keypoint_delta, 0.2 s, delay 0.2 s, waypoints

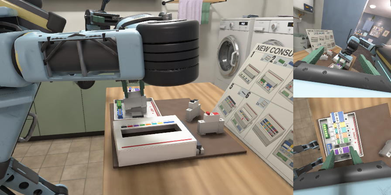R -46 237 728, 4 92 38, 98 -10 15, 44. L -118 2 905, 58 7 -81, -81 -7 -59, 110. Base. Camera 344, 0 33 94, 100 1 0

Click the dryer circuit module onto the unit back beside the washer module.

R501518508507498501489502499 L500500500 B500500500
